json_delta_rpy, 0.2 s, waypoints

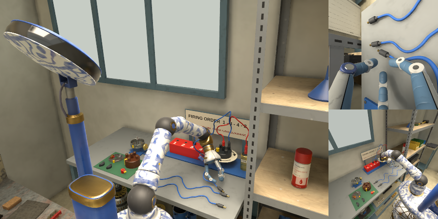R 514 -141 43, -44 -54 -72, 46 55 -70, 27, tips 0 -22 147, 19 11 146, -19 11 147. Base. Camera -582 -553 879, 78 52 -36, 53 -84 -5

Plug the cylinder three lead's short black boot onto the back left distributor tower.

{"arm": {"position": {"x": -9.6, "y": -4.6, "z": -9.5}, "rotation": {"roll": 0.2, "pitch": -0.1, "yaw": 0.0}, "thumb": {"thumb_x": 0.0, "thumb_y": -0.1, "thumb_z": 0.0}, "index": {"index_x": -0.2, "index_y": 0.7, "index_z": 0.6}, "middle": {"middle_x": -0.4, "middle_y": 0.6, "middle_z": -0.1}}, "base": {"forward": -0.1, "left": 0.1, "turn_left": 0.0}}
